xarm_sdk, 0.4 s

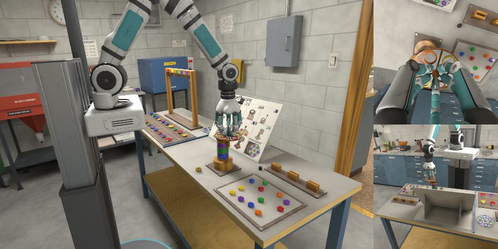R 511 -71 186, 0 -3 -100, -46 -89 3, 25, tips 0 -22 146, 19 -6 146, 12 16 147, -12 16 146, -18 -6 147. Base. Camera 121 -896 535, 23 92 -32, 96 -26 -6
arm.set_servo_cartesian([511.1, -71.0, 185.5, 178.5, -0.5, -27.1])
arm.set_gripper_position(133)
arm.move_thumb(0.0, -21.6, 146.1)
arm.move_index(18.7, -6.2, 146.4)
arm.move_middle(11.6, 16.0, 146.8)
arm.move_ring(-11.6, 15.7, 146.5)
arm.move_little(-18.4, -5.9, 146.8)
base.move(0.0, 0.0, 0.0)

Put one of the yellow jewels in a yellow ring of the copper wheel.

arm.set_servo_cartesian([510.6, -71.5, 225.5, 178.5, -0.5, -27.1])
arm.move_thumb(0.0, -20.6, 146.3)
arm.move_index(20.3, -6.6, 146.5)
arm.move_middle(12.7, 17.1, 146.8)
arm.move_ring(-12.5, 17.3, 146.3)
arm.move_little(-20.4, -6.6, 146.9)
